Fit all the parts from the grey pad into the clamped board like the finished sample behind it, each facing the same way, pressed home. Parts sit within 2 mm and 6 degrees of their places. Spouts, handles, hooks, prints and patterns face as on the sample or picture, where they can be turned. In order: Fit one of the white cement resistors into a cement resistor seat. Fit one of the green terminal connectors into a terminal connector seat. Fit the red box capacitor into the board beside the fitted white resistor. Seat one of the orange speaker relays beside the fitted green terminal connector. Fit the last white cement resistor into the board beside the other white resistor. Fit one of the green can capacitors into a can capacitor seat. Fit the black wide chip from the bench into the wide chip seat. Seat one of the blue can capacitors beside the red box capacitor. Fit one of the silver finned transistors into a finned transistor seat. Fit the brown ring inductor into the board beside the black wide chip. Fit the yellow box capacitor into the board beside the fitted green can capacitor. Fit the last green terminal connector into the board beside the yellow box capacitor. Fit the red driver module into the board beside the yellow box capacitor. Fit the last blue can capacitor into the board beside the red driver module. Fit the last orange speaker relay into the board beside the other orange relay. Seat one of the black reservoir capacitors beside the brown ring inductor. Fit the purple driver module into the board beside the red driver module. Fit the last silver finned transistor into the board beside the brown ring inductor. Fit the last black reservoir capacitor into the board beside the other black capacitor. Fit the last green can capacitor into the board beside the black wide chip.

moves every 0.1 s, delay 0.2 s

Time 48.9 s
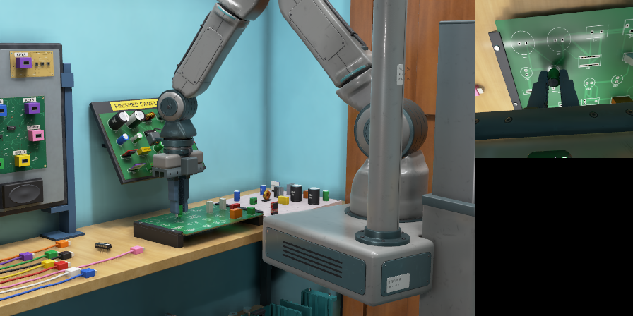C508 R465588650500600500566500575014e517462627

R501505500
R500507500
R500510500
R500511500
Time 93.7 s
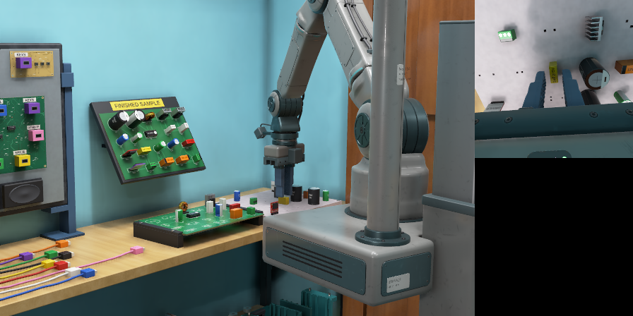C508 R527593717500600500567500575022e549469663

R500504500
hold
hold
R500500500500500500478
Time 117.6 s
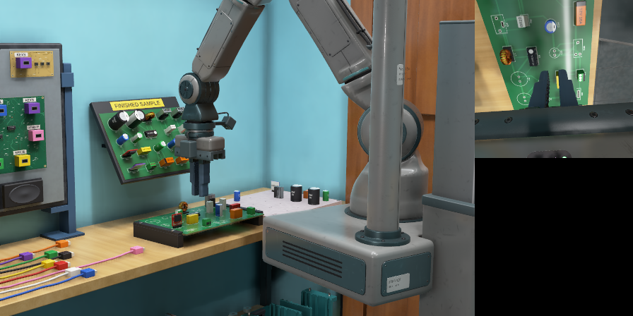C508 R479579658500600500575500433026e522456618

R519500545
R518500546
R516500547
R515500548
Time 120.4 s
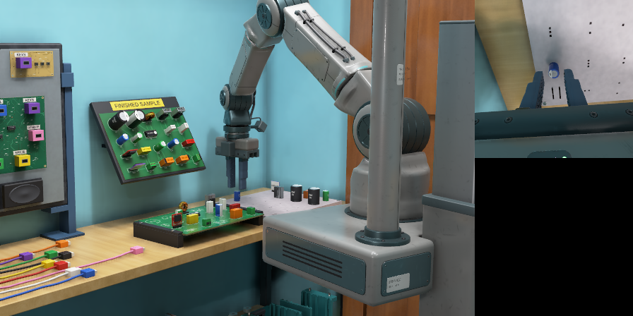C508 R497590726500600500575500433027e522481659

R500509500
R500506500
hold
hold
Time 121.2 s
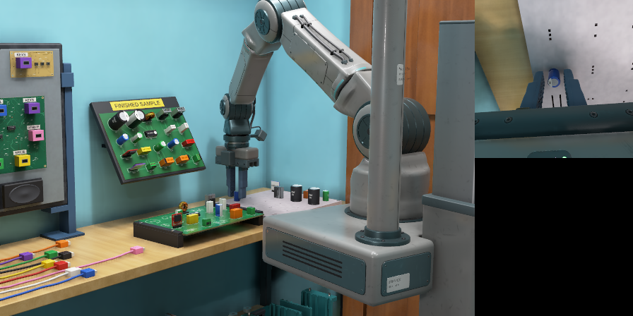C508 R497595726500600500575500433015e521483660

R500499500
R500493500
R500485500
R500475498
R501470494
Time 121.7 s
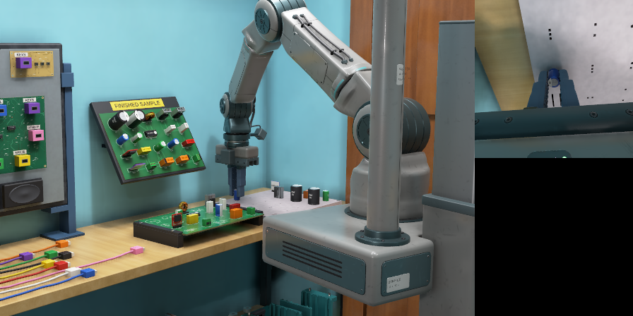C508 R497592726500600500575500433014e521481660

R501470482
R501475469
R499485454
R497494445
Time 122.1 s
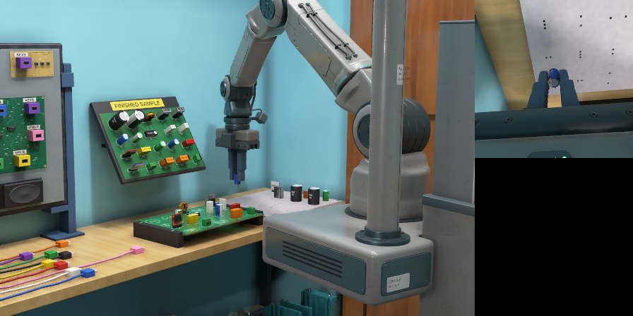C508 R497582721500600500575500433014e523475655

R495500442
R493500443
R490500446
R487499448
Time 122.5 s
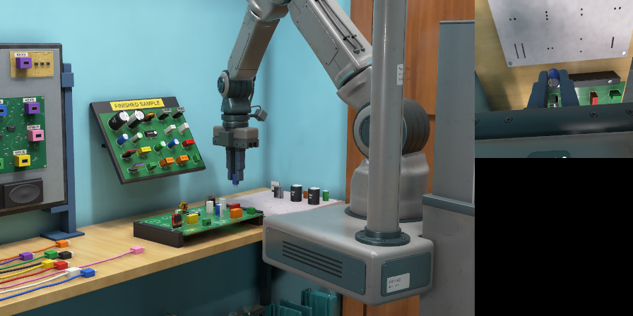C508 R495579696500600500575500433014e525462638

R484500450
R482500452
R480500455
R477500458
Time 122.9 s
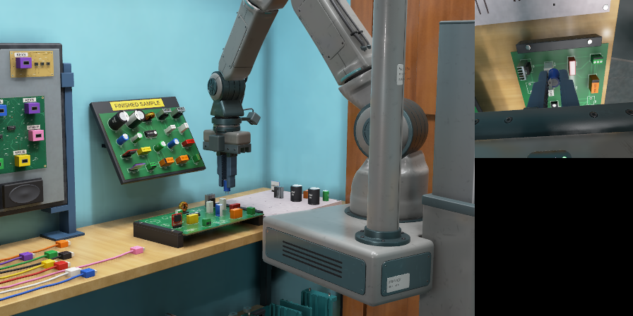C508 R489579675500600500575500433014e524457627

R474500460
R471500463
R469500465
R466500467
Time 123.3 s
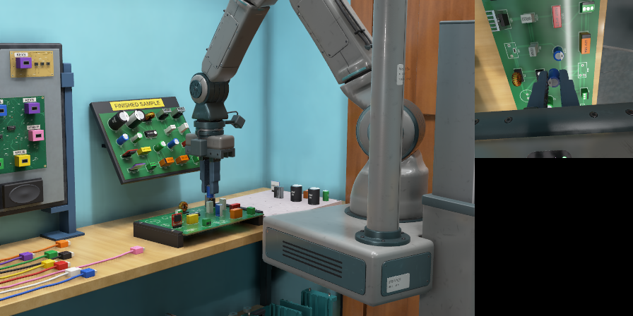C508 R480579660500600500575500433014e523456620

R464500470
R464500473
R470502480
R478506486
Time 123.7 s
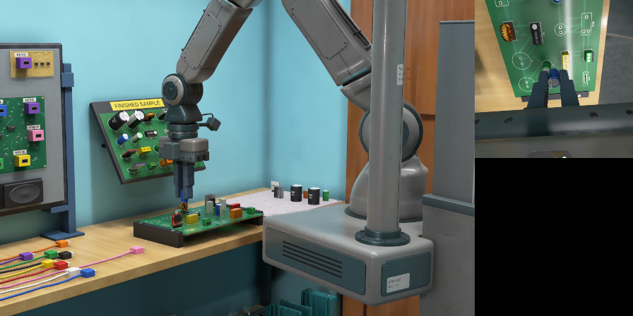C508 R464579646500600500575500433014e516458611

R488512493
R495517498
R499517500
R500513500
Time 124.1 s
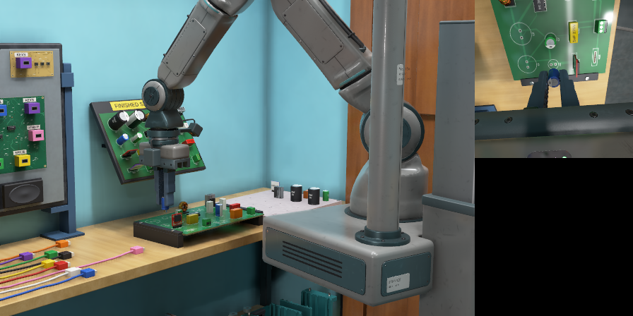C508 R458583642500600500575500433014e511461610

R500507500
hold
hold
hold
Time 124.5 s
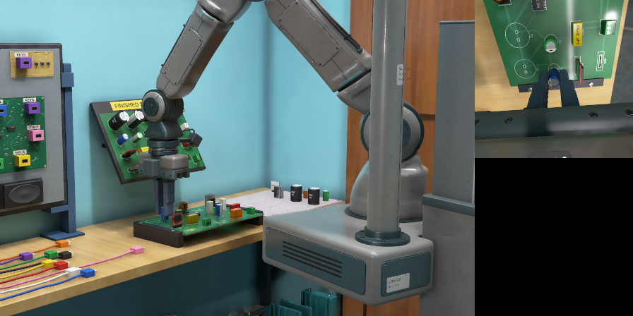C508 R458587642500600500575500433014e508464611

R501501500
R501503500
R500505500
R500506500
R500508500
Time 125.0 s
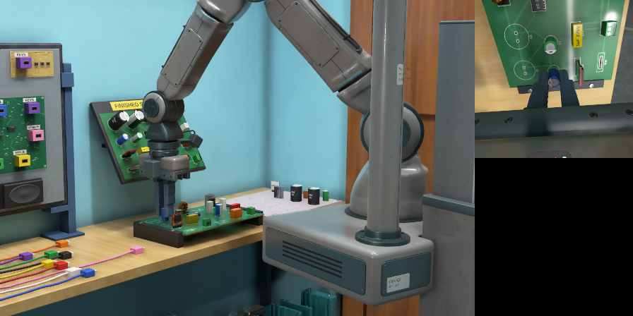C508 R458588642500600500575500433014e508464611

R501510500
R501512500
R501513500
hold
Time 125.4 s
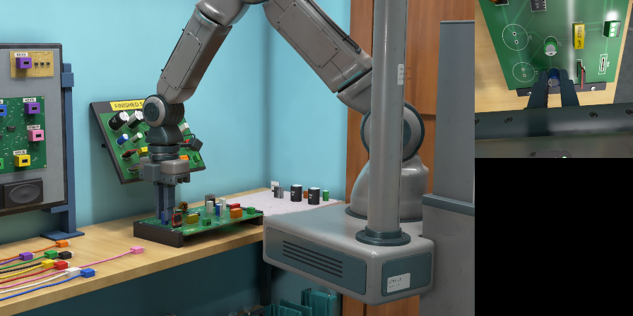C508 R458590642499600500575500433014e507465612

hold
R501507500
R500503500
R500500500
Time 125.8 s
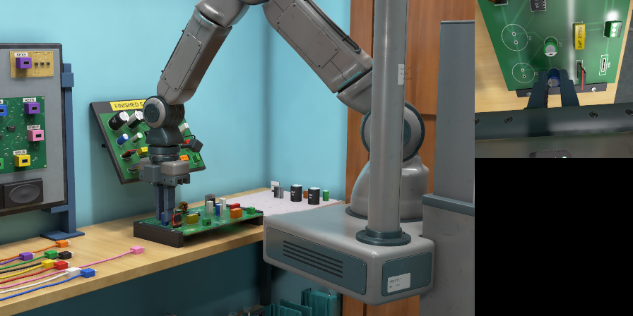C508 R458591642499600500575500433014e507466612

R500498500
hold
hold
R500498500500500500510
R500498500500500500508
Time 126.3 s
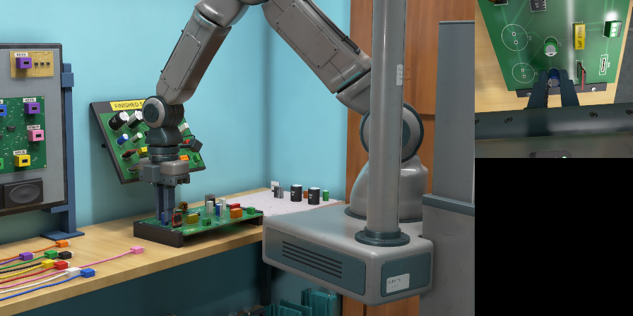C508 R458591642500600500575500433014e507465612

hold
hold
R501497501
R502490502
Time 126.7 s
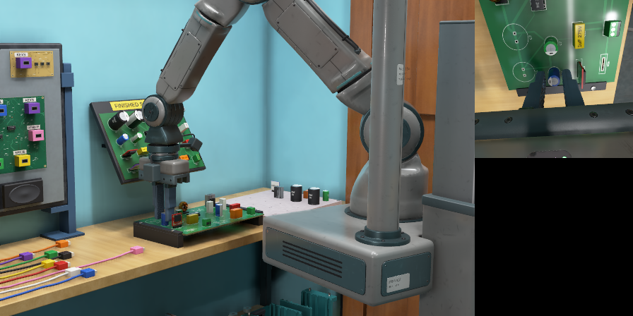C508 R458590642500600500575500433022e507465611

R507483507
R514480515
R523484525
R531491534
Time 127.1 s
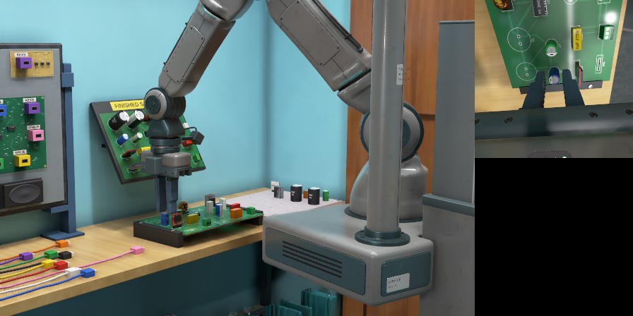C508 R461584645500600500575500433022e511462612

R536497539
R537500541
R538500541
R537500541
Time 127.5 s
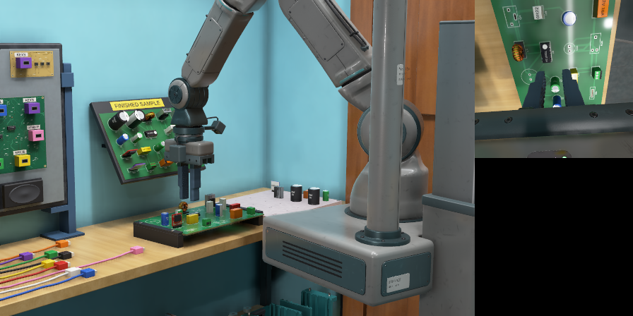C508 R474582660500600500575500433022e518459620

R538500541
R537500541
R537500540
R537500540
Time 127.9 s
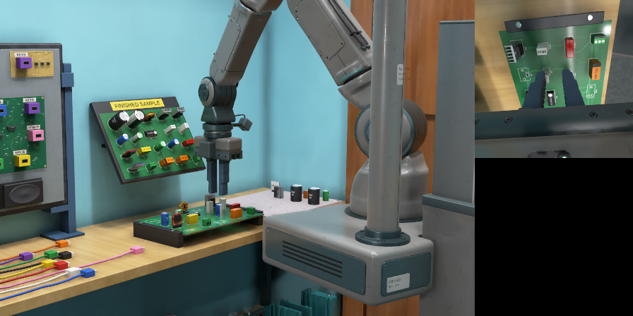C508 R488582675500600500575500433022e522458627

R537500541
R537500541
R537500541
R538501540
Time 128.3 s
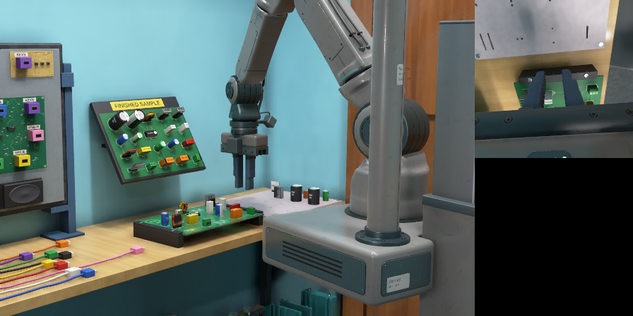C508 R503582692500600500575500433022e528459636

R537500541
R537500541
R537500541500500500500
R537500541
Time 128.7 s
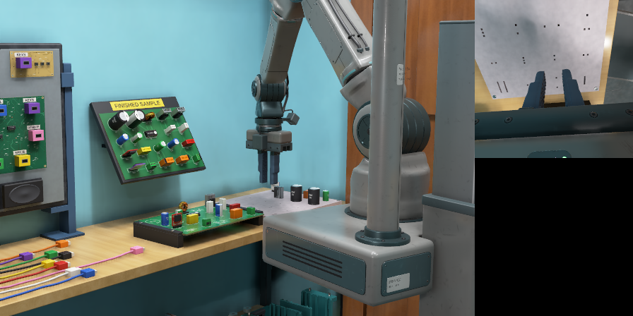C508 R520582711500600500575500433022e535463649

R537502540
R537504540
R533509536
R527516530
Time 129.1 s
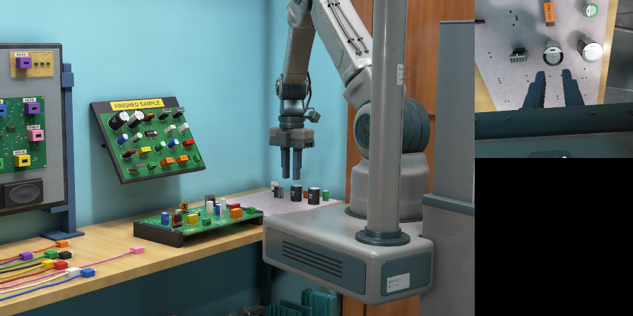C508 R536583727500600500575500433022e541469660

R519519520
R510516511
R504510504
hold
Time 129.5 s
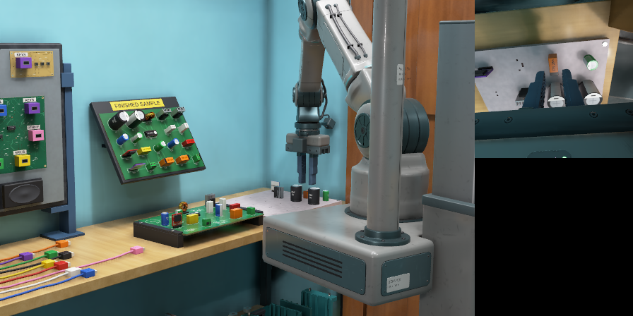C508 R544589737500600500575500433022e545476668

R500501500
hold
hold
R500504500
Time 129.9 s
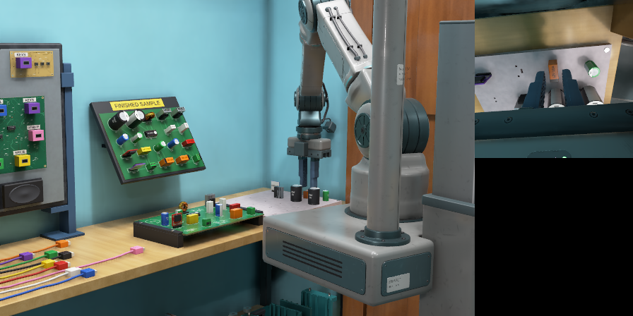C508 R544590737500600500575500433022e545477669

R500509500
R500512500
R500511500
R500508500
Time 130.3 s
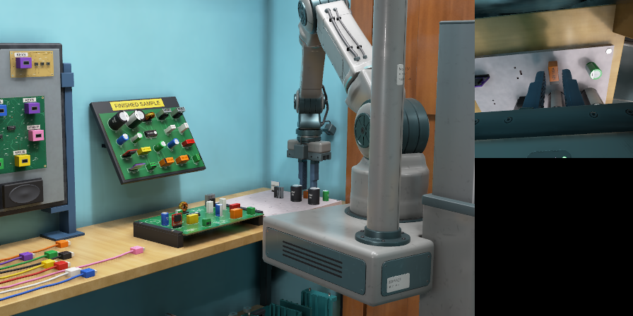C508 R544593737500600500575500433022e545478669

R499505500
hold
hold
R500500500500500500478
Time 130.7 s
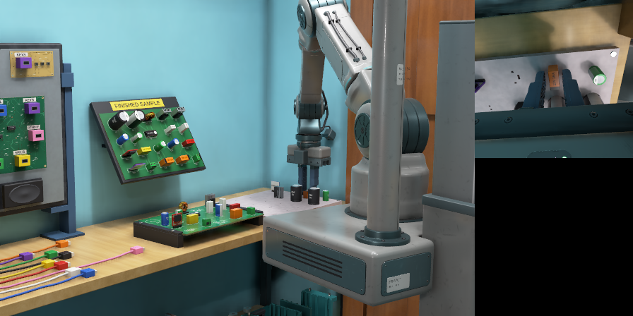C508 R544596737500600500575500433022e544480671

hold
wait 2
R500499500
R500493500
R500485500
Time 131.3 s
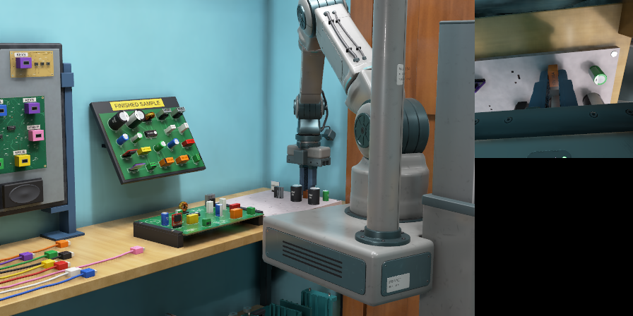C508 R544596737500600500575500433012e544480671

R500475500
R500469499
R496470493
R491476485
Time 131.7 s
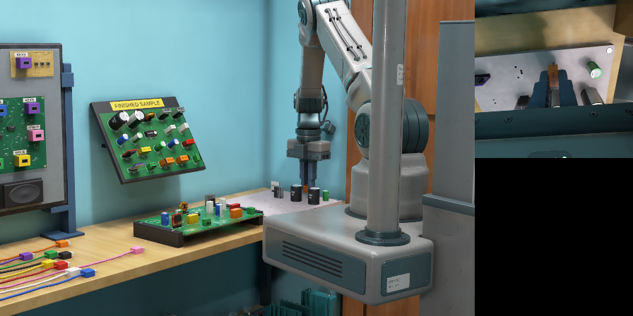C508 R544589737500600500575500433012e545475667

R482486472
R475494462
R470499454
R468500451
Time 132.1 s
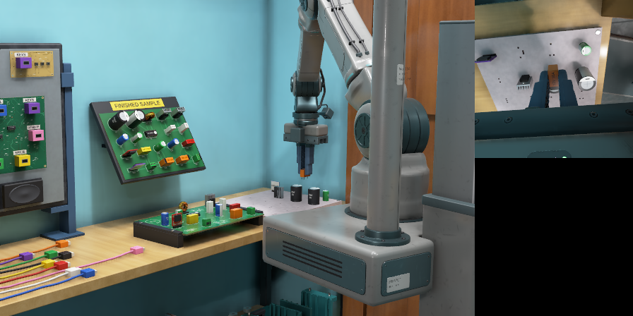C508 R539580729500600500575500433012e542467658

R467500450
R468500450
R468500450
R468500450
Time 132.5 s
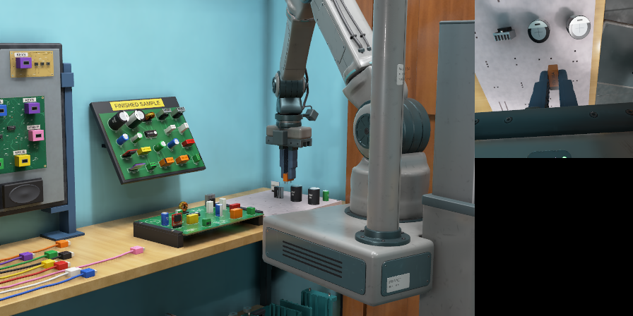C508 R526580709500600500575500433012e537460645

R467500450
R467500450
R468499450
R468499451
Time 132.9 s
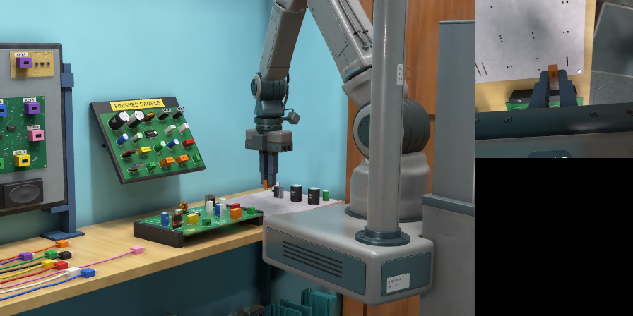C508 R513580688500600500575500433012e533455633

R468500450
R467501451
R469502453
R472505457
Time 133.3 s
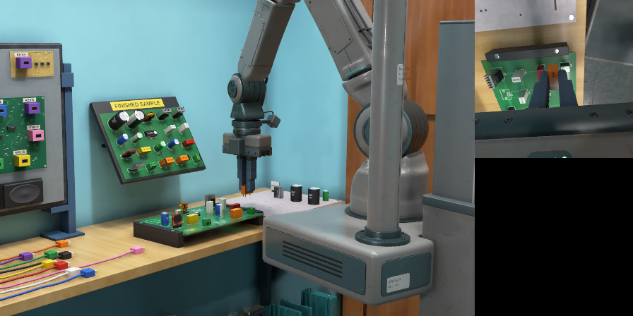C508 R499580668500600500575500433012e530453622

R479511467
R485517478
R493517489
R498514496
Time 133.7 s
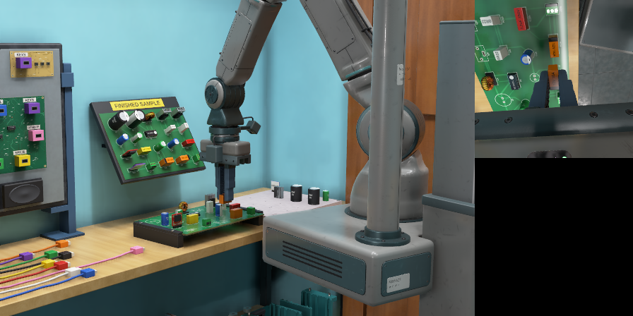C508 R490583653500600500575500433012e526453617

hold
R500503501
R500500501
hold
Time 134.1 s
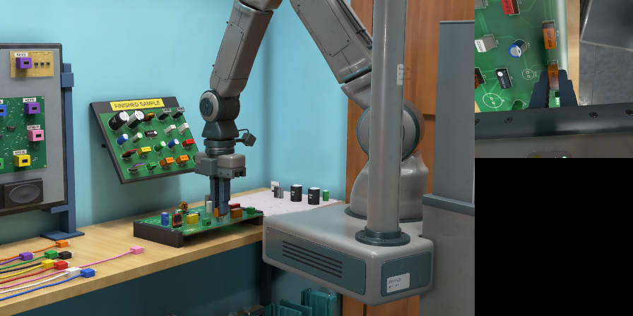C508 R488588650500600500575500433012e522456618

hold
R501501500
R500504500
R500505500
R500506500
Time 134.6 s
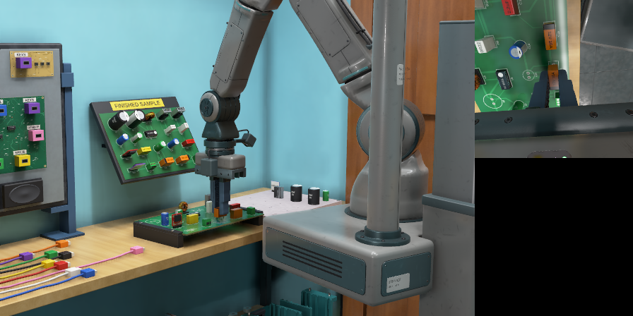C508 R488589650500600500575500433012e522456618

R500508500
R500511500
R500513500
R500514500
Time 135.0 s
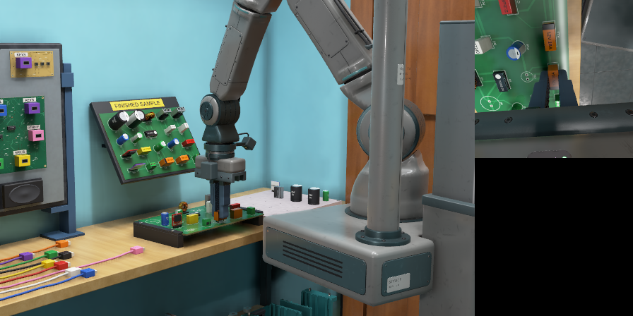C508 R488591650499600500575500434012e520457619

R500514500
hold
R500507501
R500503501
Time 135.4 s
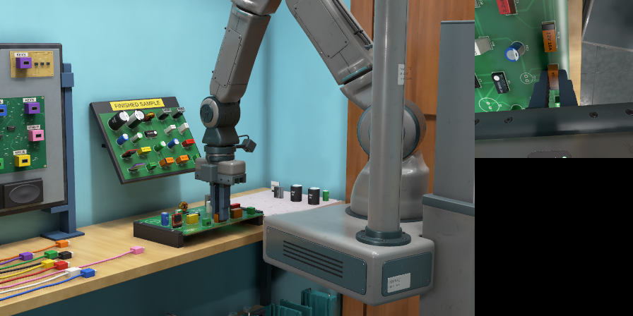C508 R488591650499600500575500434012e520457619

R500501501
R500499501
R500498501
hold
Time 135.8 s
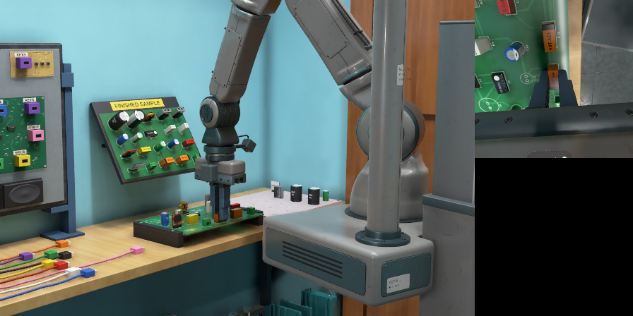C508 R488591650500600500575500434012e520457619

hold
R500498501501500500510
R500498501501500500507
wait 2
R500497500
